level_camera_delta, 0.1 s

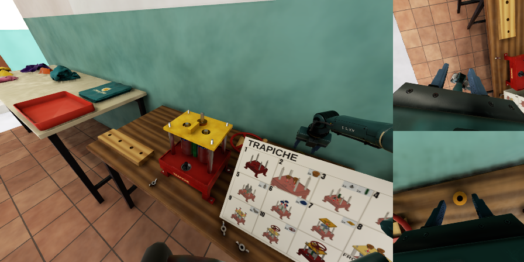R 527 482 520, 19 94 28, 84 -1 -54, 62. L -402 198 131, -14 96 23, 84 -1 54, 46. Base. Head -13 36. Camera 551, 0 59 81, 100 0 0

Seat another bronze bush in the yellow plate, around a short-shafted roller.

R503521503500500500500 L500500500 B500500500 E501500
